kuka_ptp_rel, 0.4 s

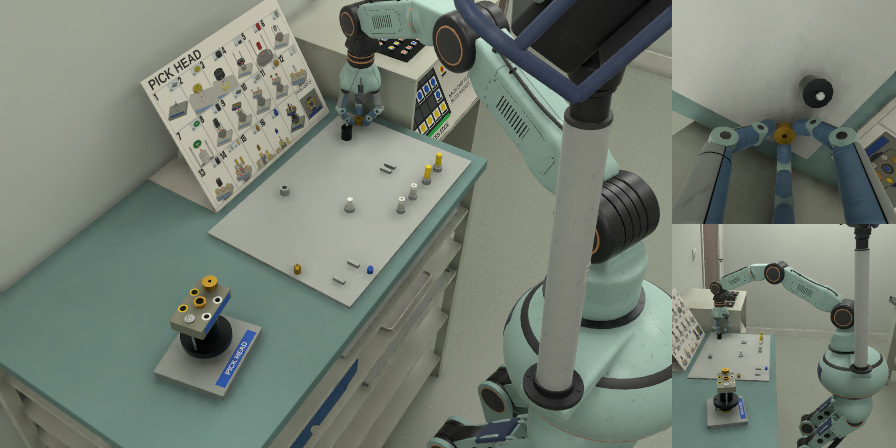R joints 13 53 55 2 64 -27, 623 -153 27, -1 0 -100, 97 23 -1, 23, tips 0 -19 147, 17 10 146, -17 10 147. Torso joints 258. Base. Camera -285 889 1041, 49 -52 -70, -72 -69 1

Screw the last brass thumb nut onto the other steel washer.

GRIP(6.0)
SET_thumb({thumb_x 0.0, thumb_y 4.2, thumb_z -2.3})
SET_index({index_x -5.1, index_y -3.5, index_z -2.9})
SET_middle({middle_x 4.9, middle_y -3.4, middle_z -2.8})
